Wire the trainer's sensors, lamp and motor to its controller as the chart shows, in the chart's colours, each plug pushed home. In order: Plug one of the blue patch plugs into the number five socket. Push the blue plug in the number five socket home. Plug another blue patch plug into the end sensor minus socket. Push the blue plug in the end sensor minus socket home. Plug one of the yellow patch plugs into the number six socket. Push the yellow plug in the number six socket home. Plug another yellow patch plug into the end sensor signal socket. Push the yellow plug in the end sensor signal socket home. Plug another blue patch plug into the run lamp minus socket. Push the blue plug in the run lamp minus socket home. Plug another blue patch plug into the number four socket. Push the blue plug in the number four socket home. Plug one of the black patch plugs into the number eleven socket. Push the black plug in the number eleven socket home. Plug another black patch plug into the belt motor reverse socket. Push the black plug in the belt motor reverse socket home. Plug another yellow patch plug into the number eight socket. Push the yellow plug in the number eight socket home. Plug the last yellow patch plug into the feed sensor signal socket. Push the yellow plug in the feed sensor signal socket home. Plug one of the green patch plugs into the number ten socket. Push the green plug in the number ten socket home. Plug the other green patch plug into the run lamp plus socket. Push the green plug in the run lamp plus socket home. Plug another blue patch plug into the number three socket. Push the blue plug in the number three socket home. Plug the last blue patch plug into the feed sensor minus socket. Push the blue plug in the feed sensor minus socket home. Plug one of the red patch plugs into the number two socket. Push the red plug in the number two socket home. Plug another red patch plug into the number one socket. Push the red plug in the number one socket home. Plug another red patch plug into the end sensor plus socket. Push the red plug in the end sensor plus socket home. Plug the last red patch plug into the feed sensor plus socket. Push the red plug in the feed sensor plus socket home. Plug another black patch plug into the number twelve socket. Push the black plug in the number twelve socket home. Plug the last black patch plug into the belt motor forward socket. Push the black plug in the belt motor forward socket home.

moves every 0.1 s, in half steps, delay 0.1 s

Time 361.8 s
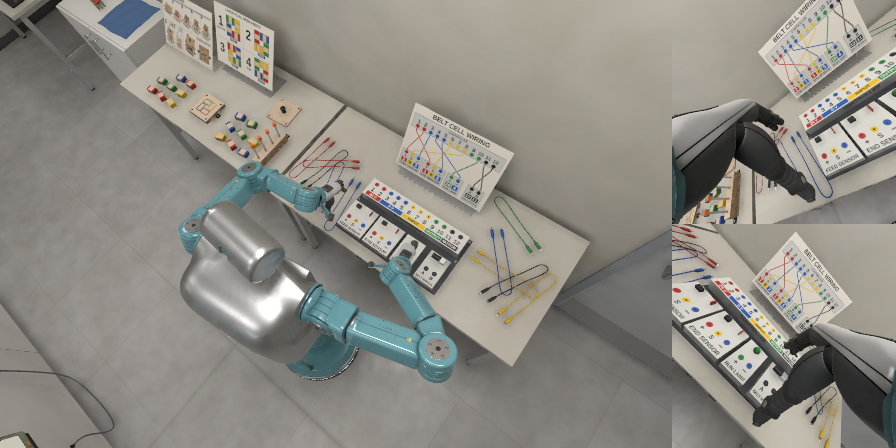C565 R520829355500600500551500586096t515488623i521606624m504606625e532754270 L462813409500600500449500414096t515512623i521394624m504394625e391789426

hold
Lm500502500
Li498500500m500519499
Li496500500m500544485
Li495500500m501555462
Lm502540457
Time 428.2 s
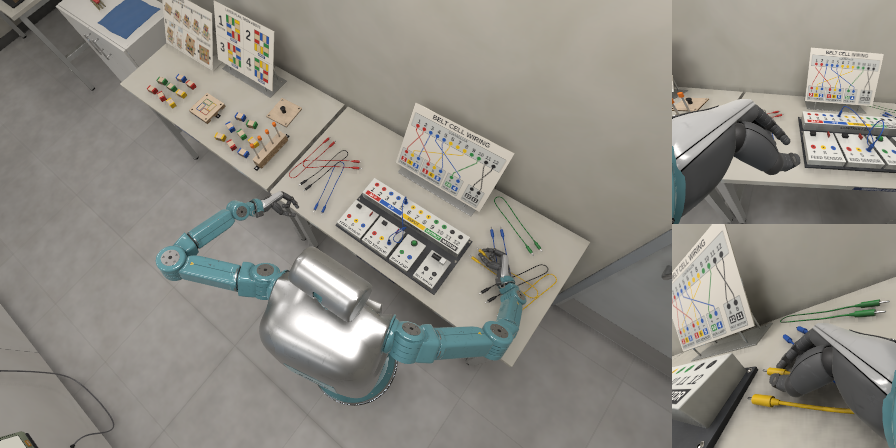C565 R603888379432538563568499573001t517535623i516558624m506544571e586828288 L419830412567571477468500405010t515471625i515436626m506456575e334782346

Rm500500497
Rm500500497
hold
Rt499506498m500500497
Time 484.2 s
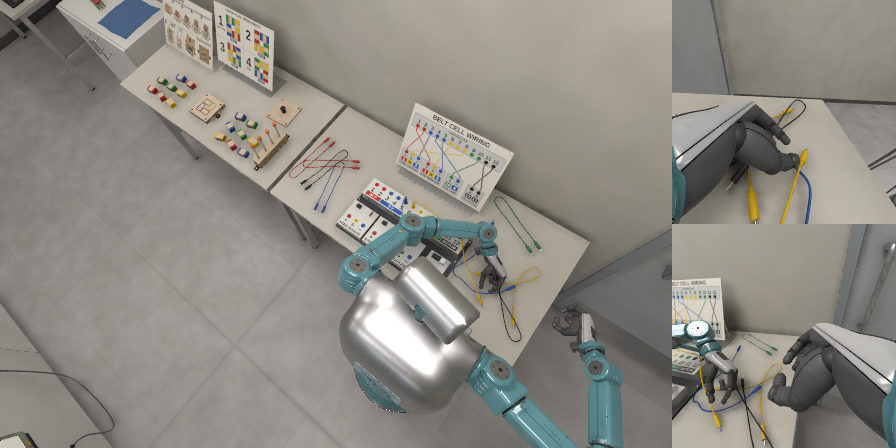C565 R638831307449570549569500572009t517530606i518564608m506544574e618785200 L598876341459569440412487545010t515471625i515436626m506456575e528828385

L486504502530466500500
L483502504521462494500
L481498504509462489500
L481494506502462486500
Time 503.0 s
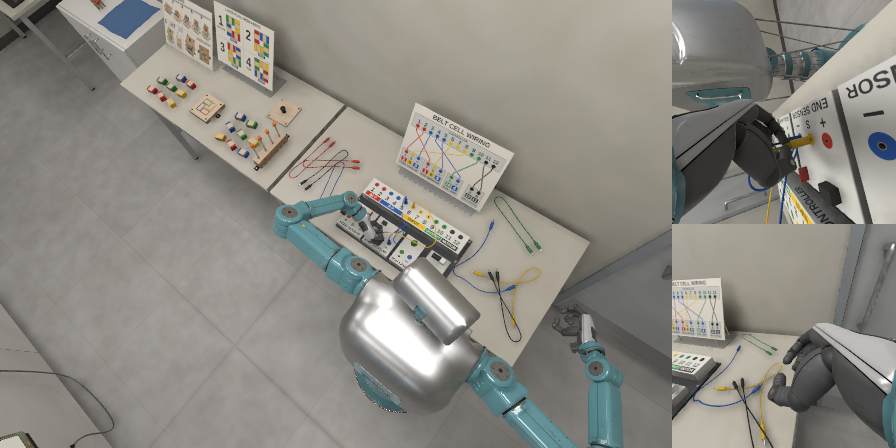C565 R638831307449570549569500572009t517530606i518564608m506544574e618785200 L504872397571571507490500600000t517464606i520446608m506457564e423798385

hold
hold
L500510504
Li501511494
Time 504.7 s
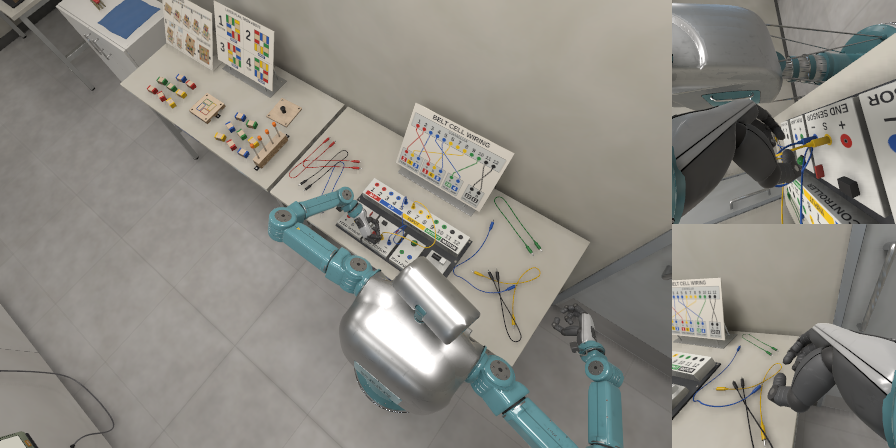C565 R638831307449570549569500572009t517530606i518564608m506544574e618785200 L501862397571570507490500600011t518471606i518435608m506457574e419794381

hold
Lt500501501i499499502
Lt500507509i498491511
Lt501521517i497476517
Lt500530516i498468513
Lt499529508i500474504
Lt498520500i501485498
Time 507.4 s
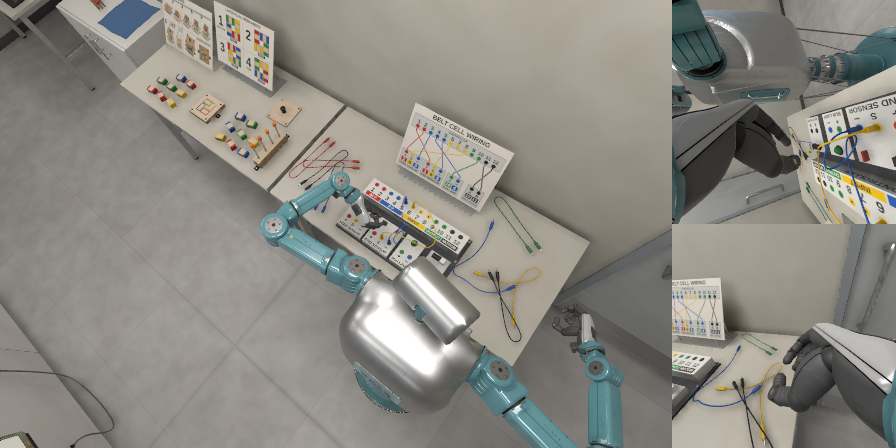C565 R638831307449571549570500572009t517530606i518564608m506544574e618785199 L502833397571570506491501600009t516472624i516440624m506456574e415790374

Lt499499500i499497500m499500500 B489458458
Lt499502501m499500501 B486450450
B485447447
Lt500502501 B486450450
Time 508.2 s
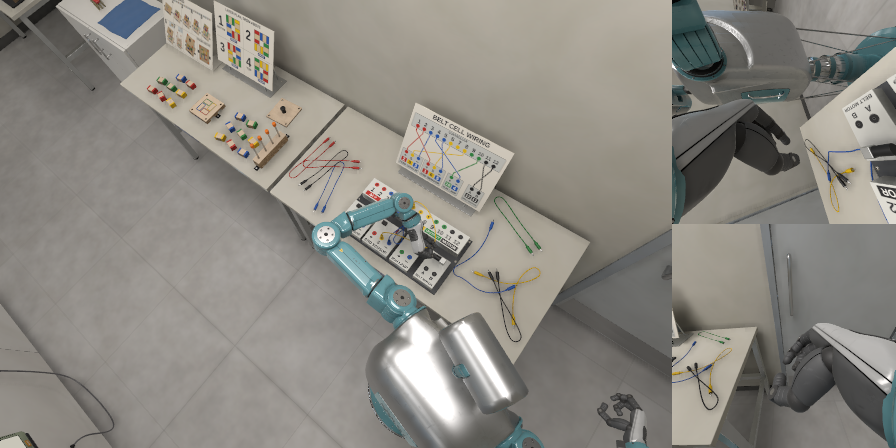C565 R659831242463570561585500552009t517530606i518564608m506544574e612785144 L549832364570570488516500599009t515470624i515437625m506456575e460790364

hold
hold
hold
hold
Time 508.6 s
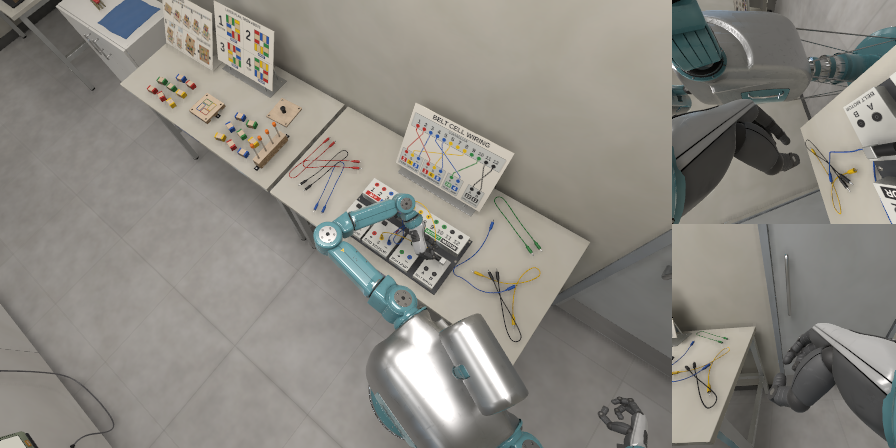C565 R658831243463570561585500552009t517530606i518564608m506544574e612785144 L549833365570570488516501599009t515470625i515437625m506456575e459790364

hold
L521506509510506503500
L547514514522512505500
L574520519530516504500
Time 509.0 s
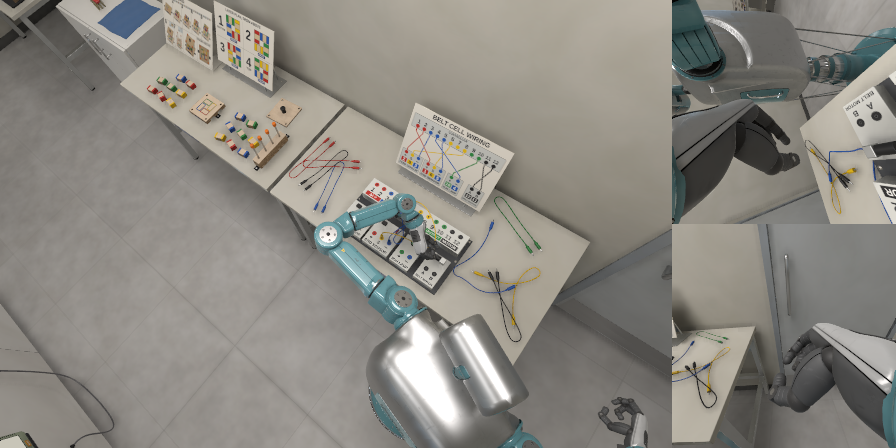C565 R658831243463570561585500552009t517530606i518564608m506544574e612785144 L550833365569571489518498598009t515470625i515437625m506456575e461790366

L592522521536518502500
L609524519542520499500
L617526516547522496500
L621526514549520492500i500499501
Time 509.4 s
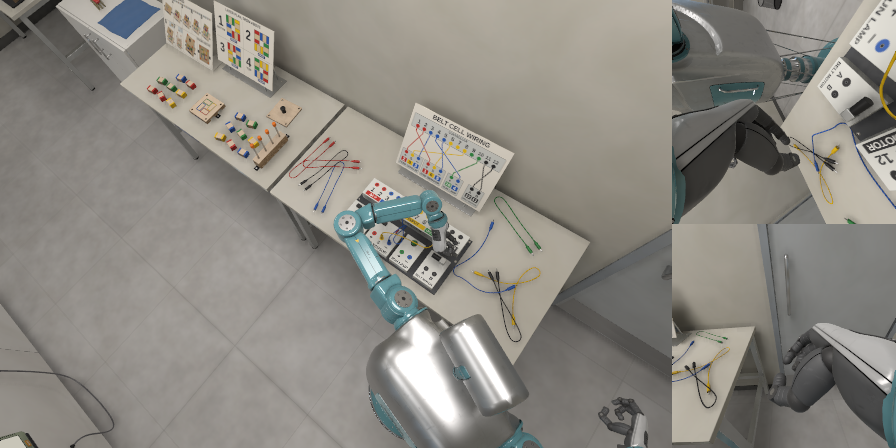C565 R658831243463571561585500552009t517530606i518564608m506544574e612785144 L572839370567574500533471590009t515470625i515437625m506456575e485800381

L621526514551518492500e615522530
L619526512553516492500
L617526512555514492500
L615528512557512493500
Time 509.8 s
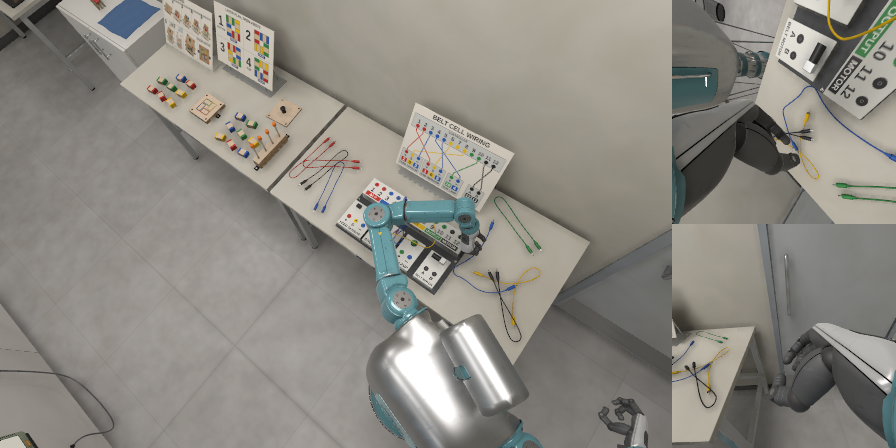C565 R658831243463571561585500552009t517530606i518564608m506544574e613785144 L594843374571569514541443571009t515470625i515436626m506456575e503803385

L609530511559510495500
L604530510561508497500
L597532512561504499500
L589534513560502501500
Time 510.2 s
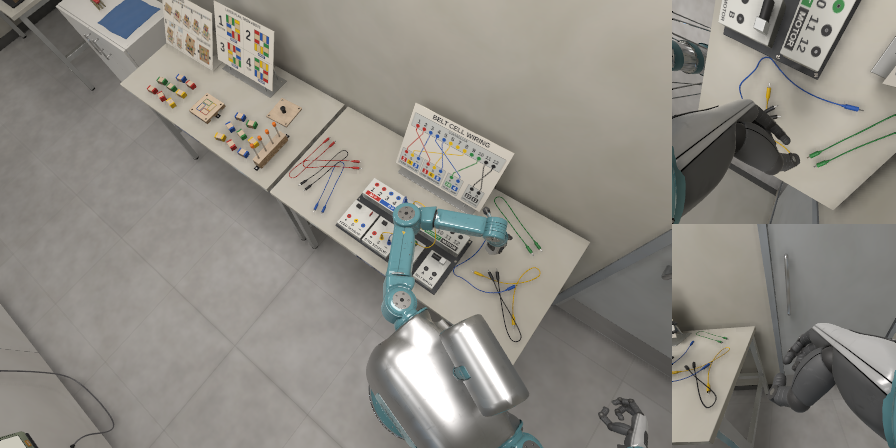C565 R658831243463571561585500552009t517530606i518564608m506544574e613785144 L620850377575555537545417534009t515470625i515436626m506456575e533807383

L579536513560500503500e597506461
L567538516559498509500
L554540519557496513500
L536542518554494521500
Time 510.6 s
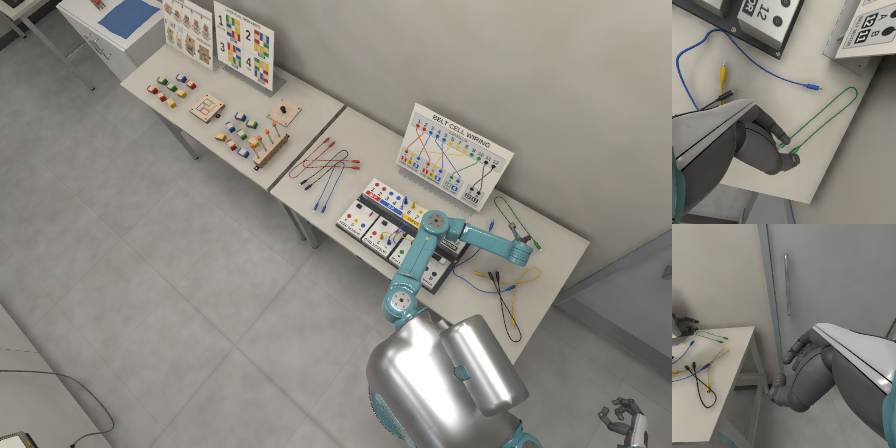C565 R658831243463571561585500552009t517530606i518564608m506544574e612785144 L636857381572539557549413497009t515470625i515436626m506456575e553809373

L516544520553494526500
L489544523548494534500
L469546524541494541500
L449544526535494546500
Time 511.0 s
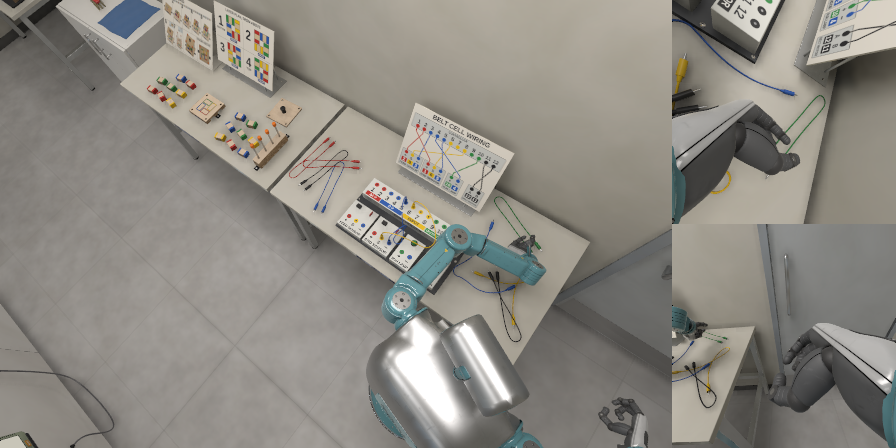C565 R659831243463571561585500552009t517530606i518564608m506544574e612785144 L638865386563530572566431471009t515470625i515436626m506456575e564814363

L432542526530494550500
L418542527524496553500
L414540526520498555500
L423536523518500551500
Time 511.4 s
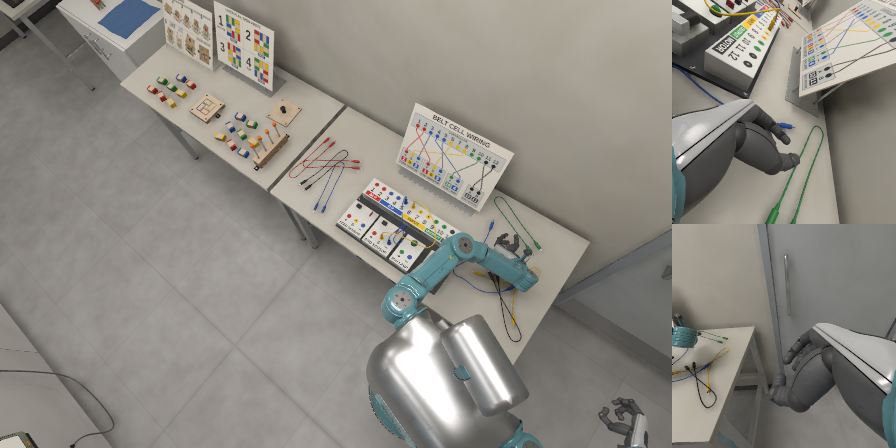C565 R658831243463570561585500552009t517530606i518564608m506544574e612785144 L625873391550534579585462463009t515470625i515436626m506456575e564817361

L437532521517504542500
L462526516515506530500
L481520510514506520500
L495510505
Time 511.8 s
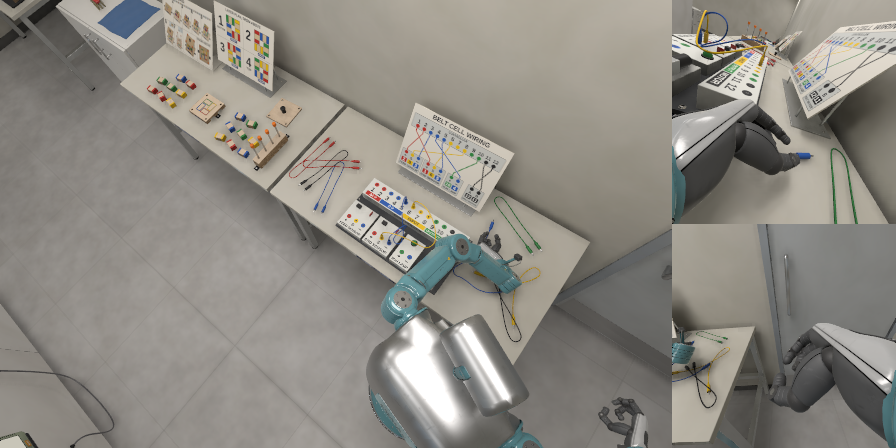C565 R658831243463570561585500552009t517530606i518564608m506544574e612785144 L611881396541539583590496457009t515470625i515436626m506456575e562822362

hold
L500500500500500500500
hold
hold
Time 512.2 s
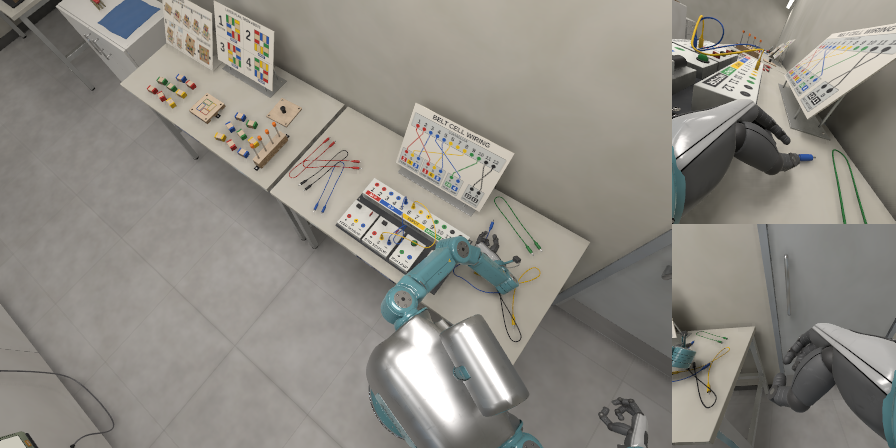C565 R658831243463570561585500552009t517530606i518564608m506544574e612785144 L611881396541538583590500456009t515470625i515436626m506456575e562823361

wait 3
L498500502
hold
L500500502
hold
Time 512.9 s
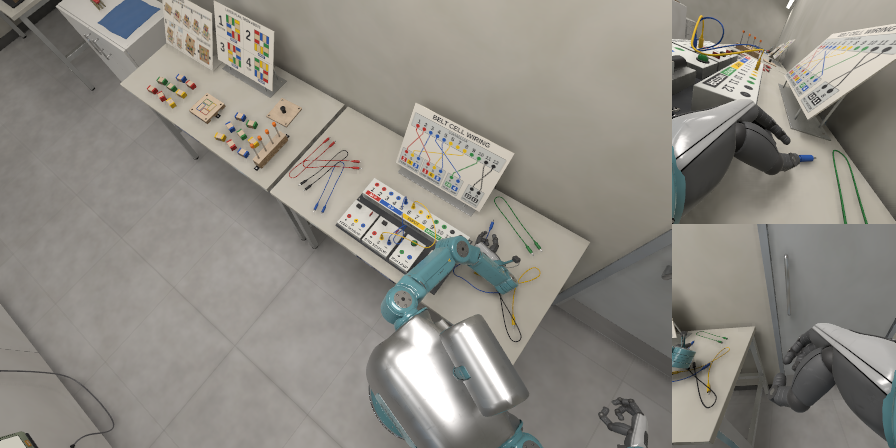C565 R658831243463570561585500552009t517530606i518564608m506544574e612785144 L610881396541538583590500456009t515470625i515436626m506456575e562823361

hold
hold
L509504523
L519508545
L522514551500500502500
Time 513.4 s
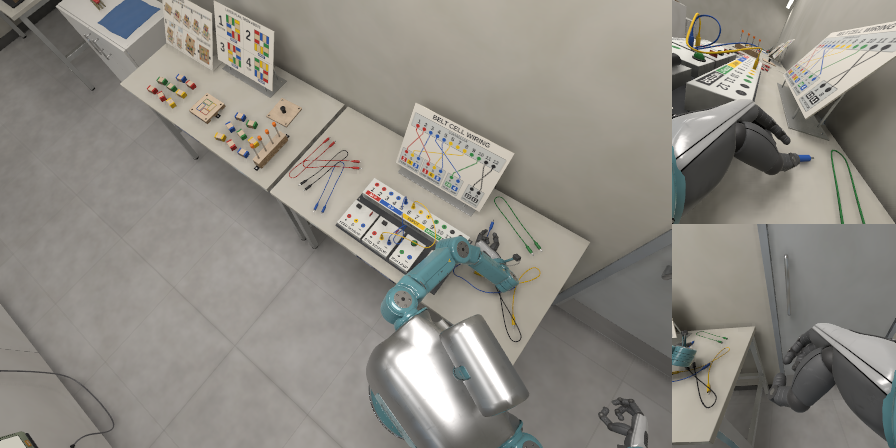C565 R658831243463570561585500552009t517530606i518564608m506544574e612785144 L612882401540537583590500457009t515470625i515436626m506456575e563823361

L521520545
L517524530
L508524517
L503520506
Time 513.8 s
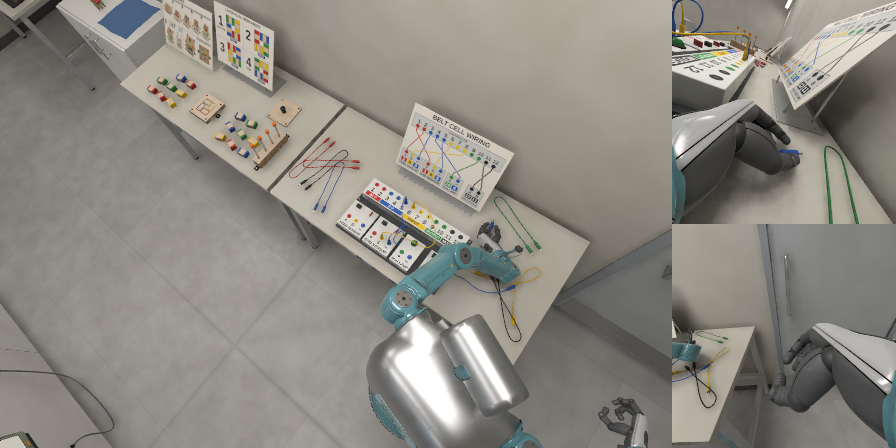C565 R658831243463570561585500552009t517530606i518564608m506544574e612785144 L615886408540538583590500457009t515470625i515436626m506456575e564827357

L500514502
L500508498
L500506500500500500500
Li499500499m501500500
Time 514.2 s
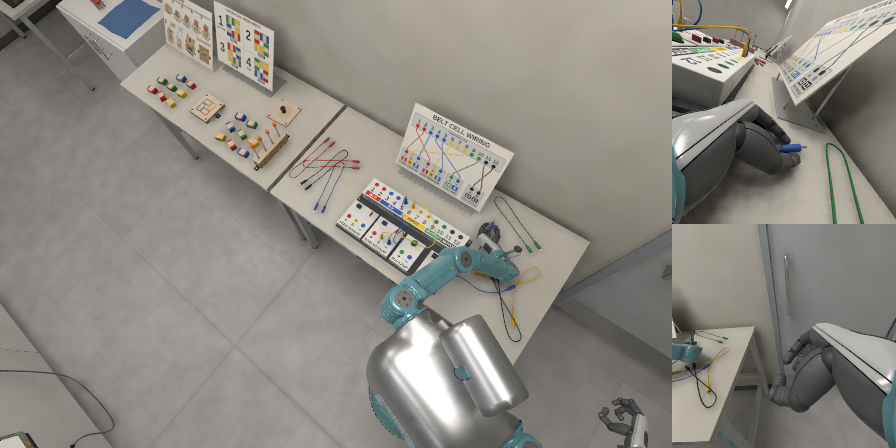C565 R658831243463570561585500552009t517530606i518564608m506544574e612785144 L615888408540537584590500457009t516470625i516436626m506456574e565829354

Lt498500500
hold
Lt499495500i500504500
hold
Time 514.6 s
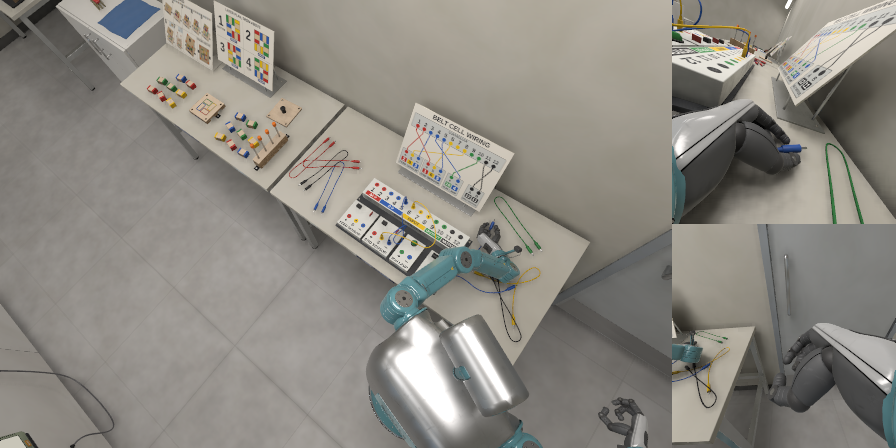C565 R658831243463570561585500552009t517530606i518564608m506544574e612785144 L615888408540537584590501457009t516470625i515436625m507456574e565829354

Lt499494500m499500500
Lt499495500i501506500
Lt499494500
Lt498494500i500506500
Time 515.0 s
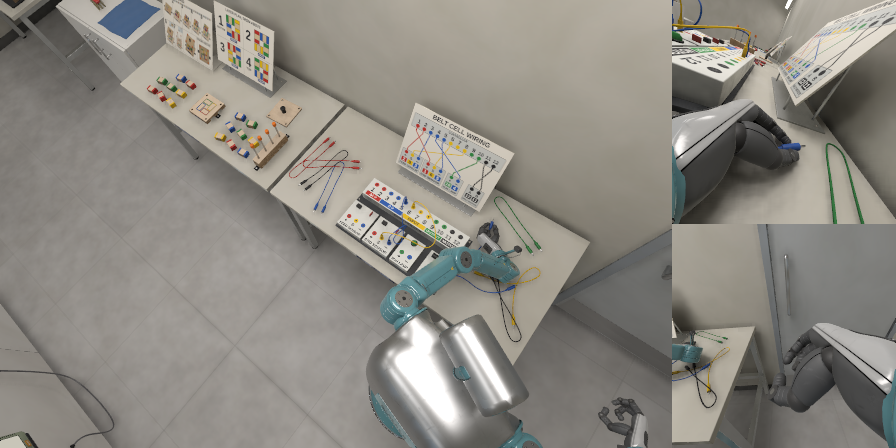C565 R658831243463570561585500552009t517530606i518564608m506544574e613785144 L615888408540537584590501457002t517465625i516440626m506456574e565829354

Lt498494498i500506498m500500499
Lt499488496i501512496m500500497
Lt500484495i503516495
Lm500500497
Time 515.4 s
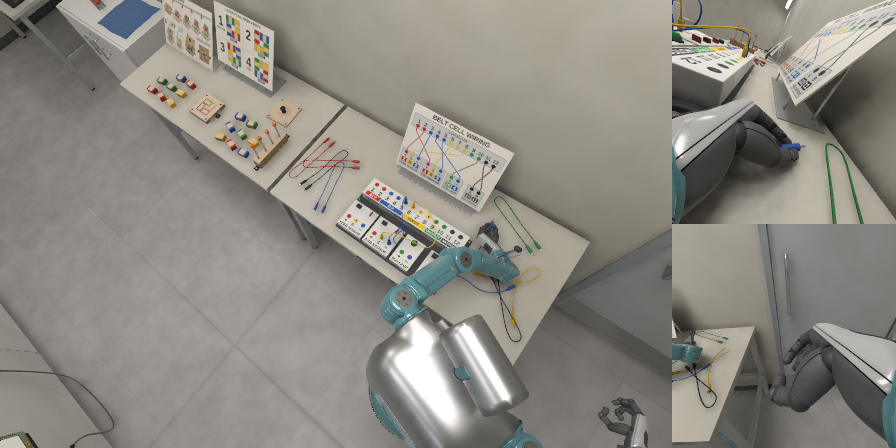C565 R658831243463570561585500552009t517530606i518564608m506544574e613785144 L615888408540537584590501457000t516463625i516441626m506456573e565829354

Lm500500497
Li501515495m500500497
hold
Lm500500497
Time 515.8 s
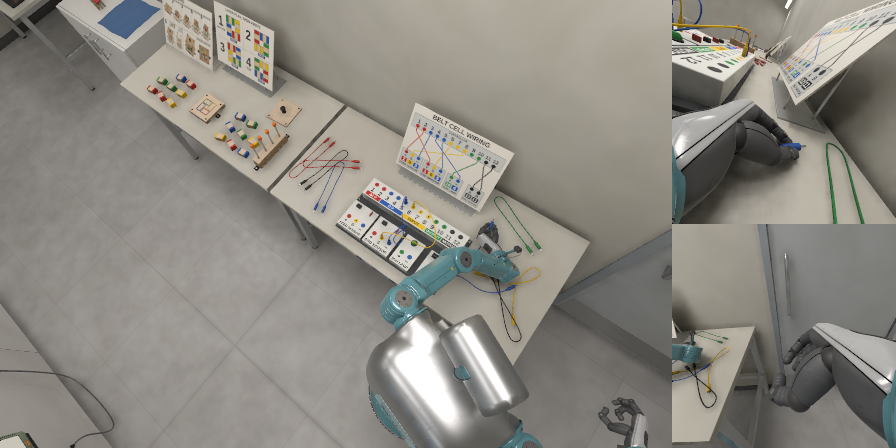C565 R658831243463570561585500552009t517530606i518564608m506544574e612785144 L615888408540537584590501457000t517463625i516441627m506456569e565829354

hold
L500504498t500484495i503516495m500500497
L500488498498500498500t500482493i503518493m500500497
L500464496497498496500i503519493
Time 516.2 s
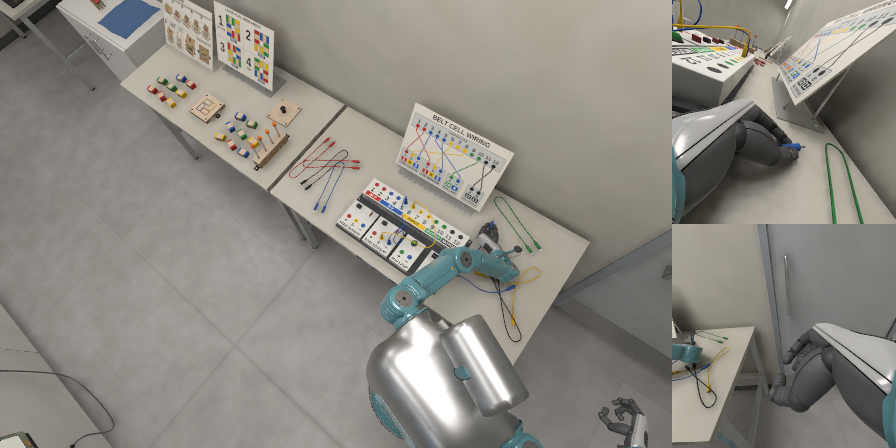C565 R658831243463570561585500552009t517530606i518564608m506544574e612785144 L615888408540537583590500456000t516462625i516441627m506456566e565828355

L503442494494494481500t500486495i502515495m500500497
L503436488492488465500t500487496i502513496e489446539
L506434485487480454500t500486495i502514495m500499498
L508434481486476450500t501484495i503516495
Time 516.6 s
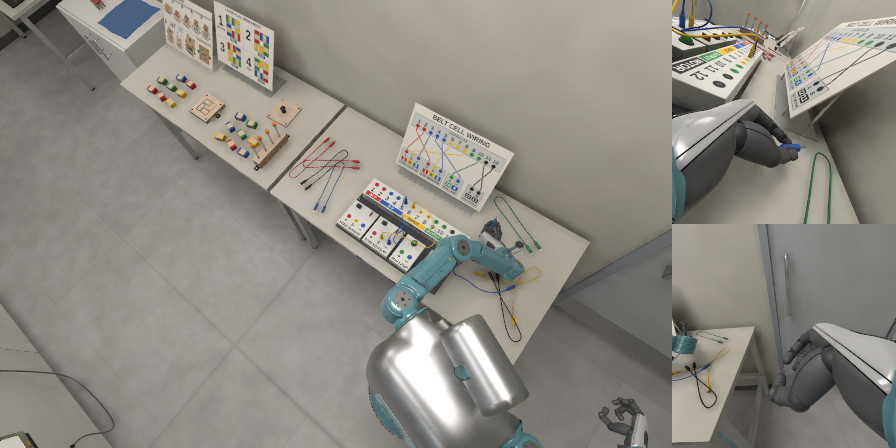C565 R658831243463570561585500552009t517530606i518564608m506544574e612785144 L616874406541533585591478465000t515463625i515441627m506455563e562818363

L511436479484474448500t501483494i503518494
L513440479482472449500t502481493i503519493
L515446480482468451500
L517452480481466453500
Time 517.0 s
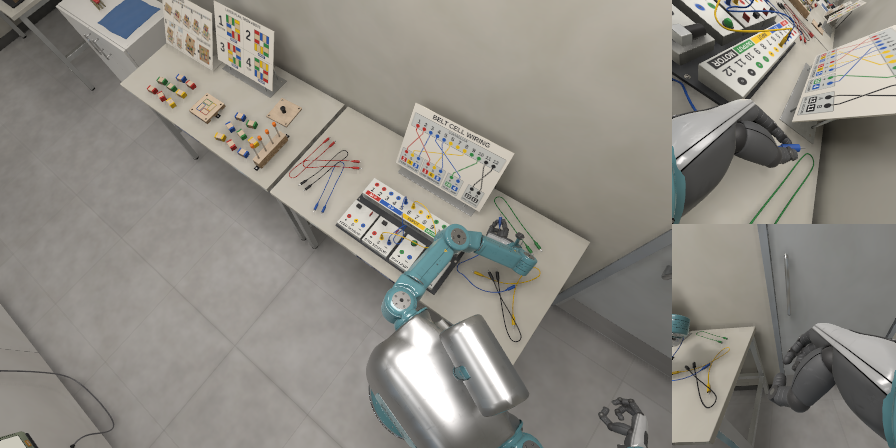C565 R658831243463570561585500552009t517530606i518564608m506544574e613785144 L619862402535529589581442488000t515462625i515441627m506454563e560811367

L515456480483464456500t502483494i503517494
L515458480483462458500t501488496i502513496
L517460480483462458500t501490497i502511497
L517462480483460460500m500501501
